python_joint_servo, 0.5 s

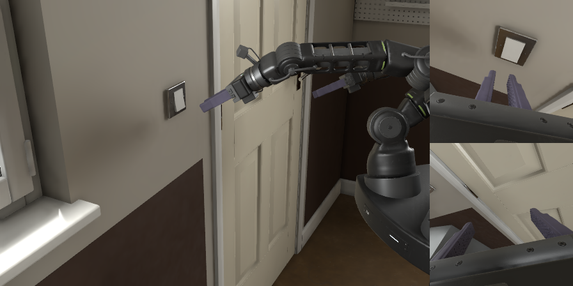R joints 25 -60 -66 124 18 59 104, 116 -544 1077, 91 -16 -37, -30 -88 -37, 110. L joints 91 -60 103 80 67 37 145, 596 -242 1194, 68 -49 -54, -58 -81 0, 25. Torso joints 531. Camera 932 1063 1679, -24 -88 -41, -96 27 -2
right.servo_j([0.435, -1.039, -1.144, 2.165, 0.305, 1.028, 1.820])
right.gripper.move(0.110)
left.servo_j([1.587, -1.039, 1.793, 1.399, 1.173, 0.651, 2.532])
left.gripper.move(0.025)
torso.move(0.531)

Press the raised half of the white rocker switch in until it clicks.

left.servo_j([1.430, -0.989, 1.679, 1.581, 1.030, 0.833, 2.588])
left.gripper.move(0.092)
